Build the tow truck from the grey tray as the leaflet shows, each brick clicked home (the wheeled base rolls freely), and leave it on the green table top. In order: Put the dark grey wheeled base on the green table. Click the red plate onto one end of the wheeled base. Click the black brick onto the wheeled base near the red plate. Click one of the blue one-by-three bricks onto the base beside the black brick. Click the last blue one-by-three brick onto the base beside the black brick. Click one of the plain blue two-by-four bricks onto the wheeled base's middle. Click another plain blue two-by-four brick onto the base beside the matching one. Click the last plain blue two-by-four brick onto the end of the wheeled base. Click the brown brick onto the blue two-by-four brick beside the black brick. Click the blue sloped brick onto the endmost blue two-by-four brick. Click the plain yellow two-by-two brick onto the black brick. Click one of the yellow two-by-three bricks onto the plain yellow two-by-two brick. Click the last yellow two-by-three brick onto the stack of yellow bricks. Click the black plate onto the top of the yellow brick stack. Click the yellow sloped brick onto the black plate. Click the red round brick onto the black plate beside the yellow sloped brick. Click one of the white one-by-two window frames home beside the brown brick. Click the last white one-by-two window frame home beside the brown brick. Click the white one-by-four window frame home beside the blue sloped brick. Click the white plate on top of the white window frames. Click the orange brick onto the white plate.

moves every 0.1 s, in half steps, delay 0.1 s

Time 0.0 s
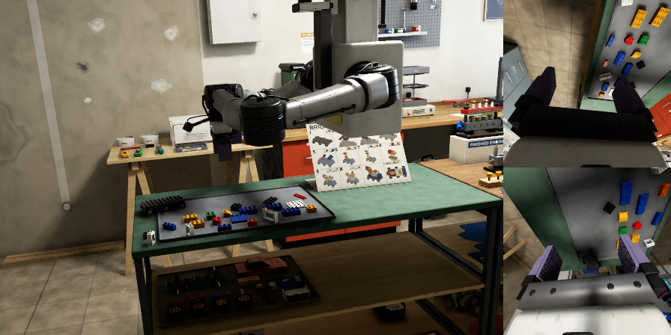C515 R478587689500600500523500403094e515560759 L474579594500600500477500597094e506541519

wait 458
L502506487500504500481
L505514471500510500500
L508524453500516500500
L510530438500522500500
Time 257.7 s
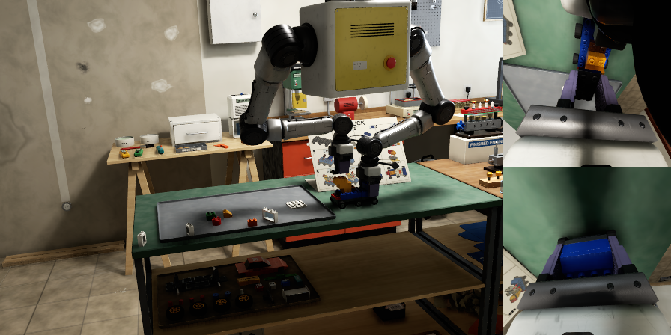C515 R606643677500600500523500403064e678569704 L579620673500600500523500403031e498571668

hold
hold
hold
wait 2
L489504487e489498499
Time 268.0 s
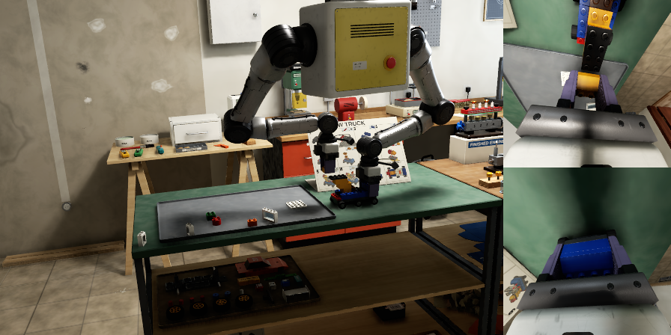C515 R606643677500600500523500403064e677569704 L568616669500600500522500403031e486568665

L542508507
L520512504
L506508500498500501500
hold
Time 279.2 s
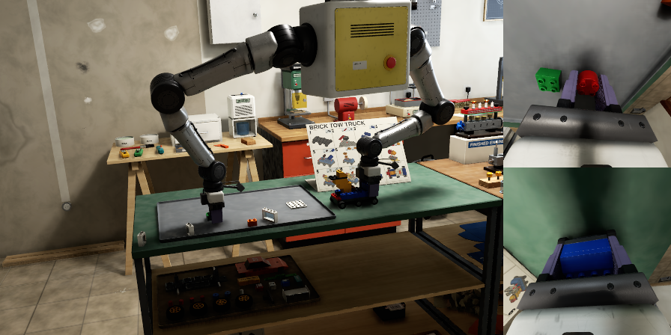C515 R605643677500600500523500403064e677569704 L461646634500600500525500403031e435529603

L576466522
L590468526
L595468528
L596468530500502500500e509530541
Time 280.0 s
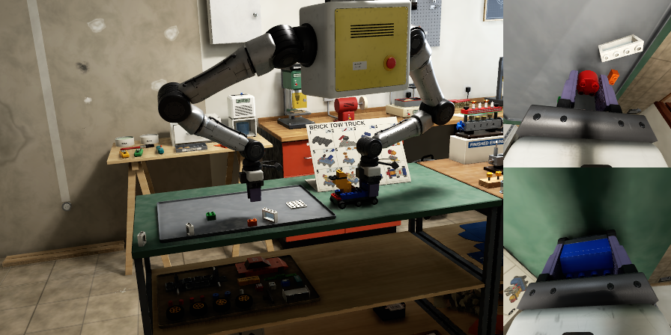C515 R606643677500600500523500403064e677569704 L498631645500600500524500403031e438538613

L595470528e531548564
L595470528
L595472528
L598474530
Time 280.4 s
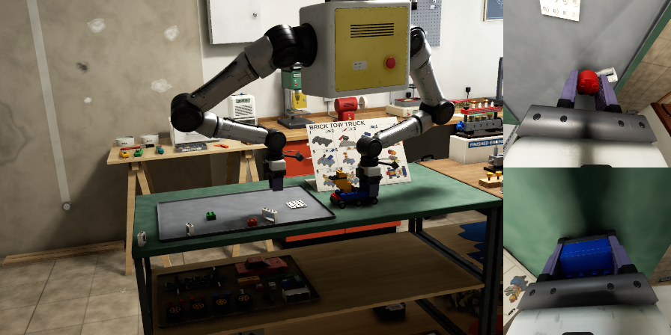C515 R605643677500600500523500403064e677569704 L518625652500600500524500403031e444548626

L598476530
L598476530
L596476530e574544575
L597476528e580540573
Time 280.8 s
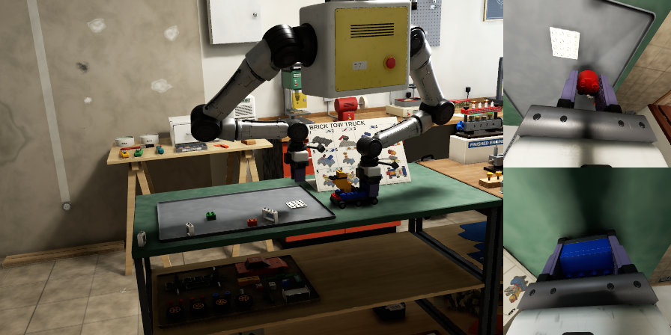C515 R606643677500600500523500403064e677569704 L539619658500600500524500403031e457560641

L598476530e587538567
L597476528e591534561
L595476528
L591478530
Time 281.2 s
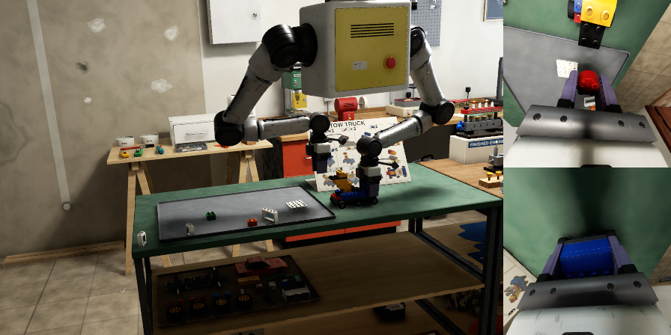C515 R606643677500600500523500403064e677569704 L559614664500600500524500403031e476568656

L579486523
L562492518
L537502509502502499500
L517510507
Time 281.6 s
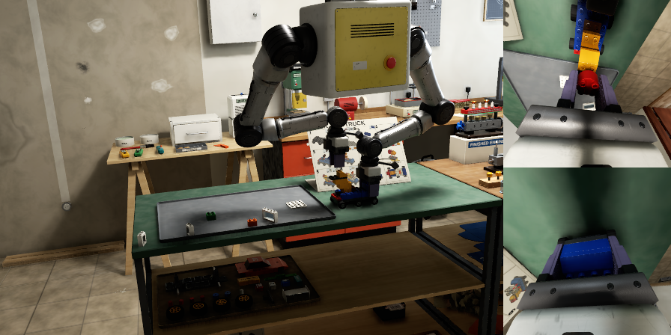C515 R606643677500600500523500403064e677569704 L575612669500600500524500403031e493572664

L505510503
hold
hold
hold
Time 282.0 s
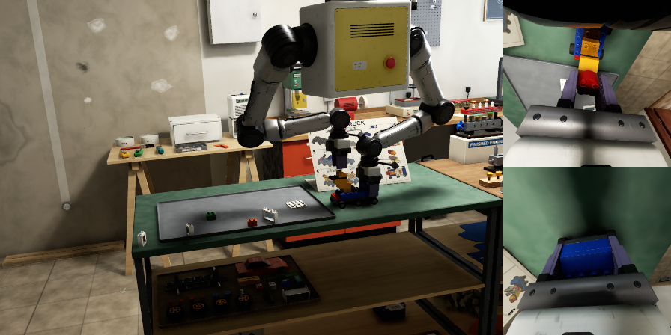C515 R606643677500600500523500403064e677569704 L576613669500600501523501403031e495573665

hold
hold
hold
L470500493
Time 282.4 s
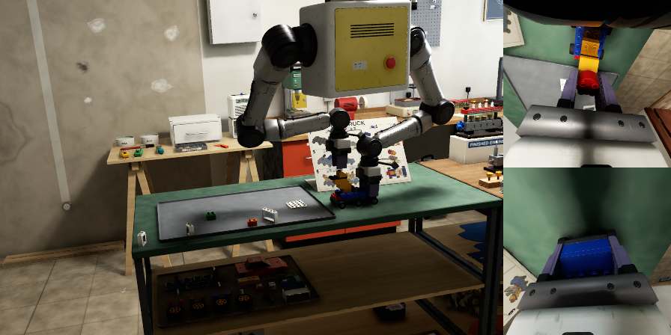C515 R606643677500600500523500403064e677569704 L576613669500600501523501403031e495572665

L446504488498500501500
L455520489
L486532496
L504530499
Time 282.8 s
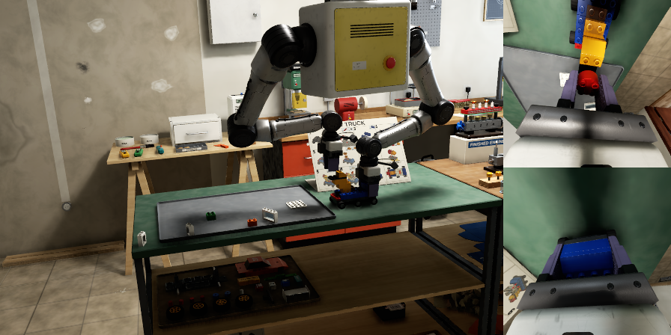C515 R605643677500600500523500403064e677569704 L568616668500600500523500403031e487571662

L505520503
L503512501
L502508499
L502506499
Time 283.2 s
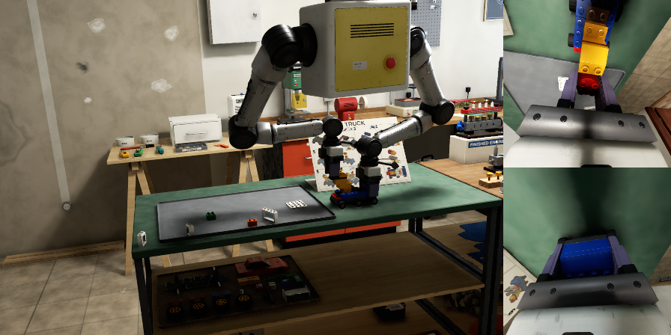C515 R605643677500600500523500403064e678569704 L569620668500600500523500403031e488572660

hold
R497500499501500502500 L502506499
L504508499499500498500
R496500499 L504508499
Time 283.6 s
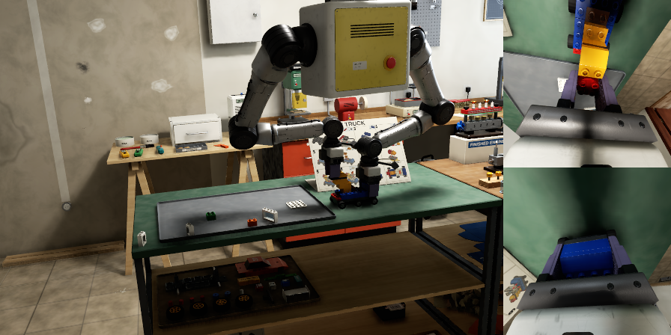C515 R606643677500600500523500403064e677569704 L569621668500600500523500403031e488573660

R493500498499500504500 L504512499501500497500
L504514499
R491498497 L506512498
L506512498499500498500
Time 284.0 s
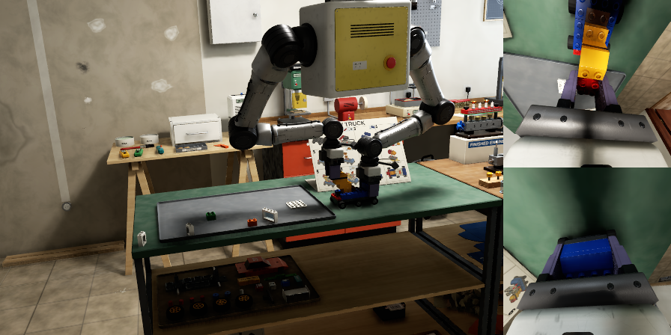C515 R606643677500600500523500403064e678569704 L569622668501600500523500403031e488573660

hold
R493500498 L504508499
R496500499501500502500 L501504497500500500500
R497500499 L499502498
R500500500 L499500498
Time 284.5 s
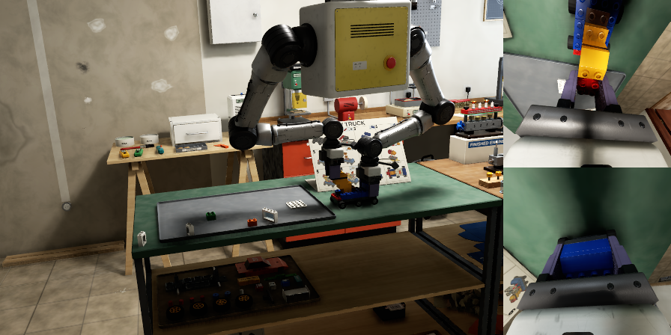C515 R606643677500600500523500403064e678569704 L569622668501600500523500403031e488573660

R500500500 L500500500498500501500
R500500500500500500500
hold
hold
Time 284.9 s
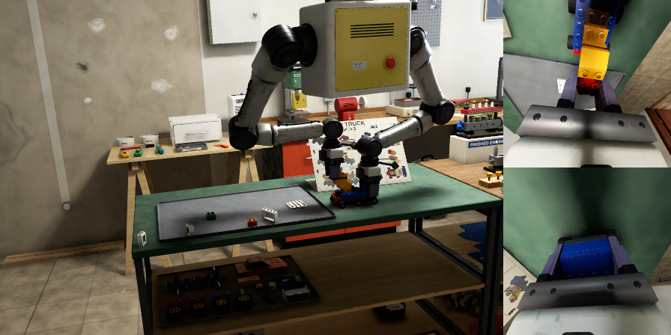C515 R606643677500600500523500403064e678569704 L569622668500600500523500403031e488573660

hold
hold
R500500500500500500510 L499500498501500502510
R500500500500500500505 L499500498501500502506
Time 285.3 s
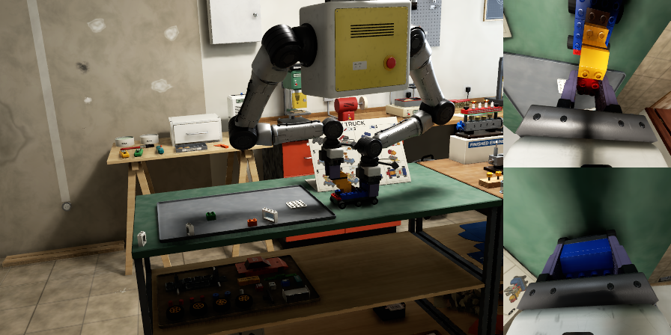C515 R606643677500600500523500403064e678569704 L569622668500600500523500403031e488573660

L500500500500500500500
hold
hold
hold
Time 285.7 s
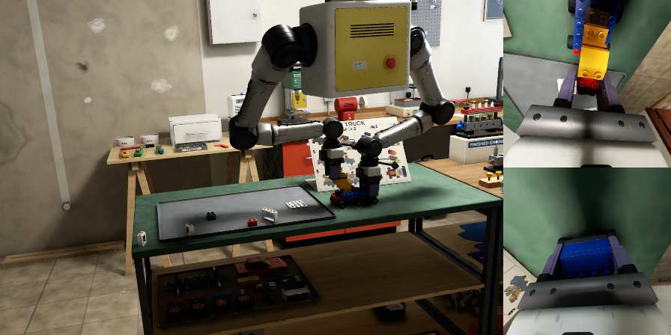C515 R606643677500600500523500403064e678569704 L569622668500600500523500403037e488573660

R500498500 L500498500
R500484500 L500484500
R500468500 L497470499
R501446502 L483458493500494500500
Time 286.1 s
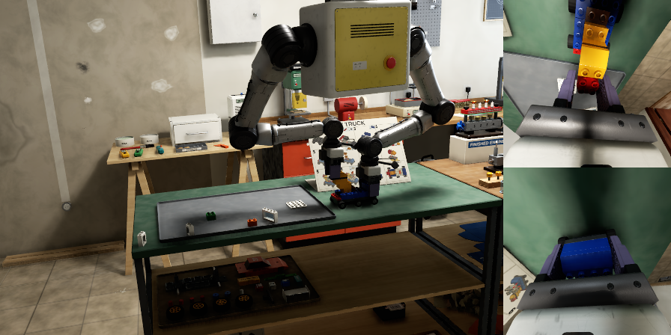C515 R606642677500600500523500403069e678569704 L569620668500600500524500403037e488573660

R508432504 L464458486500484500500
R538440515 L437476474500474500500e440488465
R572460529 L419498465500466500500
R595478541 L409510460500462500500
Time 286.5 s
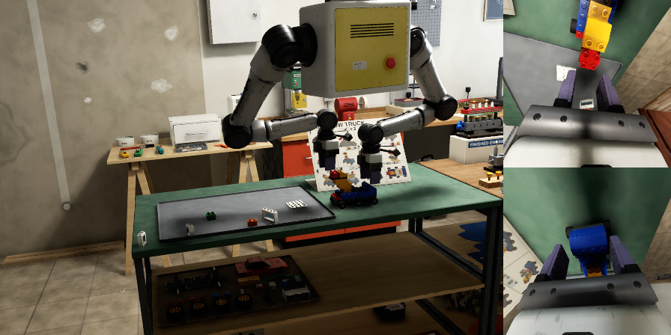C515 R609630678500600500523500403069e683564706 L562613665500600500534500406037e481571657

R602488543500500500508 L407514458500462500490
R602494543 L406514461500462500500
R602500543 L407514460500462500500
R603506545 L407512460498462501500
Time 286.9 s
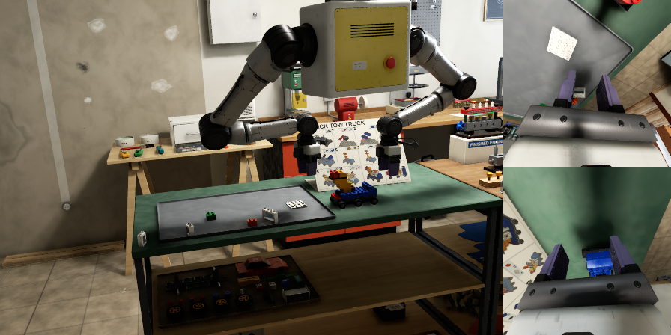C515 R629626687500600500523500403069e700544707 L542615656500600500558500419037e463566638

R600508544 L407512460498462501500e433446410
R588508539 L406512461501460502500e438438411
R576508533 L406514461501460502500e446434410
R555506522 L407512458500462500500e455430412
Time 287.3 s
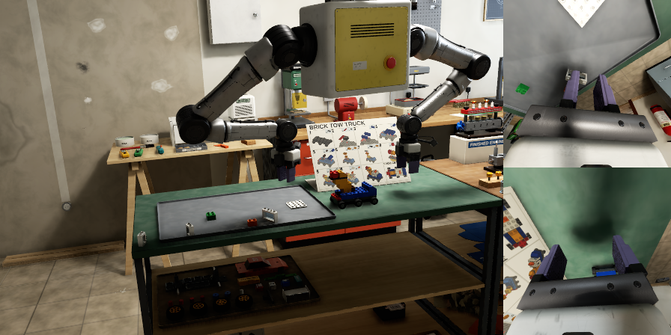C515 R650627696500600500523500403077e710526704 L523618648500600500579500439027e448555618

R537504516 L407512460500462500500e461426416
R518502509 L406516461500462500500
L406518461500462500500
L407520460500462500500
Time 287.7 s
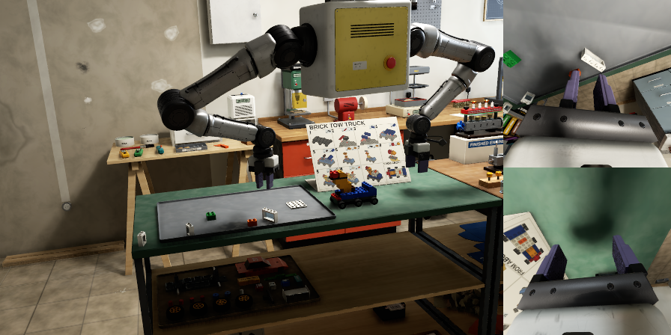C515 R659628700500600500523500403077e712520703 L503621639500600500593500463027e440540600

L407520460500462500500
L407520460500462500500
L407520460500462500500
L407520460500462500500
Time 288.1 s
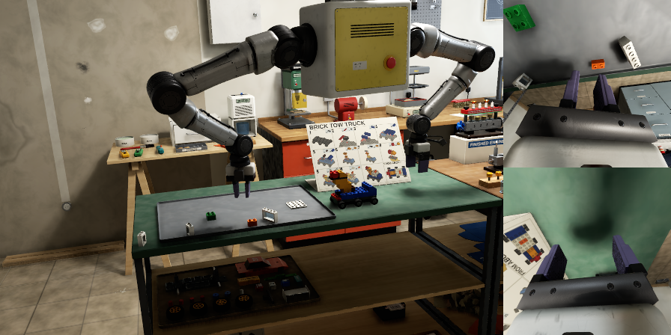C515 R659628700500600500523500403077e712520703 L483625631500600500600500491027e437526588

L407520460500462500500
L407520460500462500500
L408522462500462500500
L408520462500462500500
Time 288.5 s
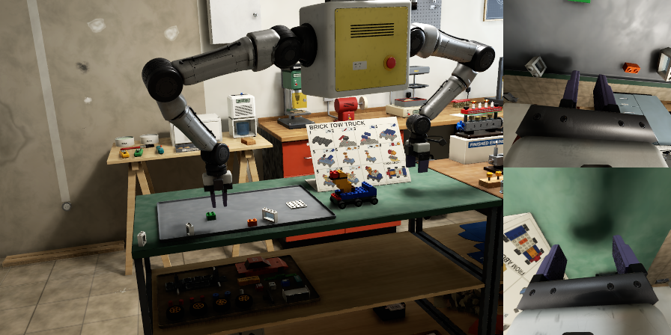C515 R659628700500600500523500403077e712520703 L463629622500600500598500519027e437517582

L413520463499462503500
L424518467499468503500
L441518475500476500500
L463516484500486500500
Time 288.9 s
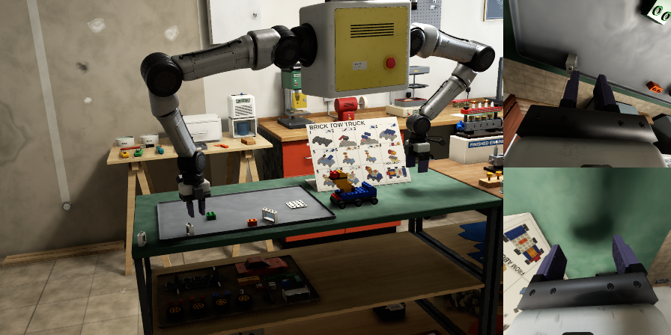C515 R659628700500600500523500403077e712520703 L445634614500600500589500545027e437514580

L482516491500492500500
L495510497
hold
hold
